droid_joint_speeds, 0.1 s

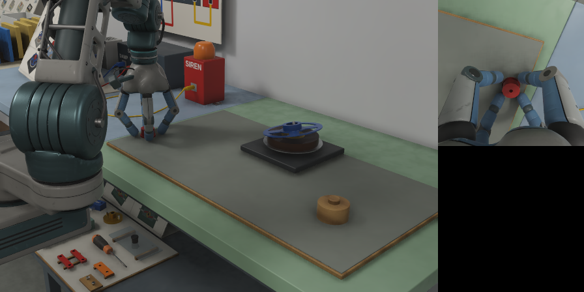R joints 81 -119 27 96 0 57 -21, 409 91 878, 0 0 -100, 51 86 0, 43, tips 0 -32 157, 31 0 156, 0 30 157, -31 0 157. Torso joints 533. Base. Camera -233 -875 1308, 62 69 -38, 75 -67 0

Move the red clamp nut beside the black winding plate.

[0.00, 0.00, 0.00, 0.00, 0.00, 0.00, 0.00, 0.71, 0.000, 0.023, -0.007, -0.026, 0.000, -0.002, 0.000, -0.031, -0.002, 0.032, 0.000, -0.002, 0.000, 0.000, 0.000, 0.00]
